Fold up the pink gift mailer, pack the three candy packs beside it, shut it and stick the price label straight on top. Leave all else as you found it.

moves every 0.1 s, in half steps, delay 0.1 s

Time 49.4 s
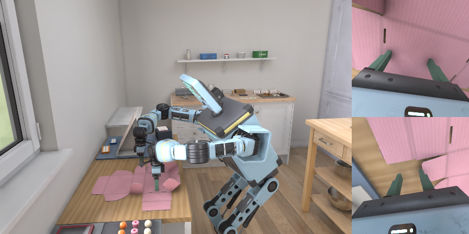C516 R440688636500600501506501400044e472618705 L469693575499600500493500600095e522620522

R499470460
R500480442
R501496426
R502512420
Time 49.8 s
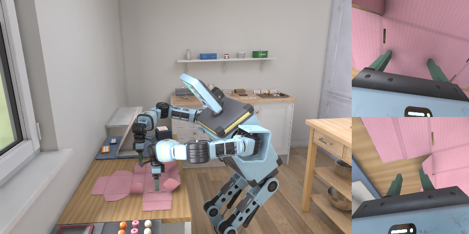C516 R440681627500600500506500400045e471614699 L469693575499600500493500600094e522620522

R501510426
R501522436
R501538443e497512444
R499548460e498518456
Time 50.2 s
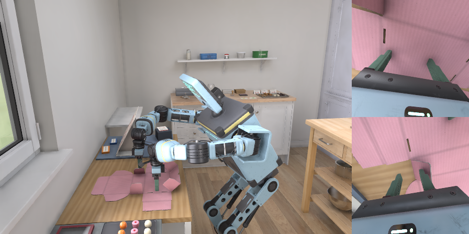C516 R441685612500600500506500400046e470617685 L469693575499600500493500600094e522620522

R497538477500500500508
R494492495
R493444508500500500516
R489418511
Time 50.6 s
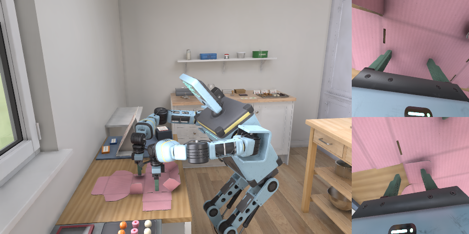C516 R441687609500600500506500400060e470619678 L469693575499600500493500600094e522620522

R491424512
R495456506
R497486502
hold
